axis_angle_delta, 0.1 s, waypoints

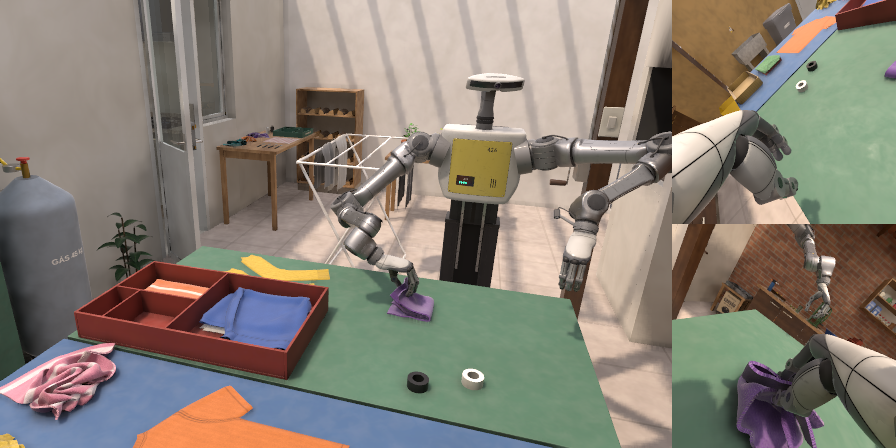R 589 -175 862, -1 34 -94, -4 94 34, 4, tips 16 38 135, 26 56 136, 7 59 137, -11 52 131. L 606 284 983, -9 2 -100, -96 25 9, 34, tips 14 -26 134, 25 -76 135, 7 -76 135, -12 -77 132. Base. Camera 1990 -1 1595, -90 -27 -34, -30 95 2

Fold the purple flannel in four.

right position: 0.0 0.0 -0.1; rotation: 0.98 0.15 0.16 0.9; gripper: 0.0; thumb: 0.5 3.8 -1.7; index: -0.7 -2.2 -1.1; middle: -0.1 -1.3 -0.7; ring: 0.0 0.0 0.0
left position: 0.0 0.0 0.0; rotation: -0.12 0.99 0.10 0.7; gripper: 3.4; thumb: 0.0 -0.1 0.0; index: 0.0 0.0 0.0; middle: 0.0 0.1 0.0; ring: 0.0 0.1 0.0
base: 0.0 0.0 0.0
